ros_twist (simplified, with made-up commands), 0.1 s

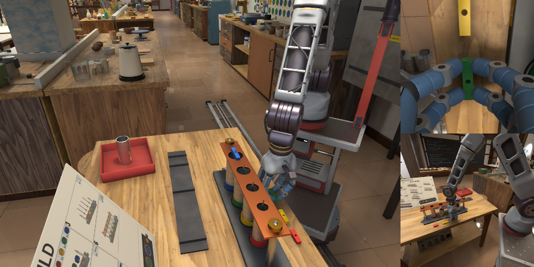R 728 46 33, 0 0 -100, 70 -71 0, 7, tips 19 -11 146, 18 12 146, -18 13 146, -18 -10 147. Base. Camera 1343 219 572, -71 -51 -48, -57 82 -2

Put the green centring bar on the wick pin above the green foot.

twist: {linear: {x: 0.016, y: -0.017, z: 0.174}, angular: {x: 0.00, y: 0.00, z: 0.00}}
gripper: {position: 0.000}
thumb: {thumb_x: 0.000, thumb_y: 0.000, thumb_z: 0.000}
index: {index_x: 0.000, index_y: 0.000, index_z: 0.000}
middle: {middle_x: 0.000, middle_y: 0.000, middle_z: 0.000}
ring: {ring_x: 0.000, ring_y: 0.000, ring_z: 0.000}
cmd_vel: {linear: {x: 0.000, y: 0.000}, angular: {z: 0.00}}
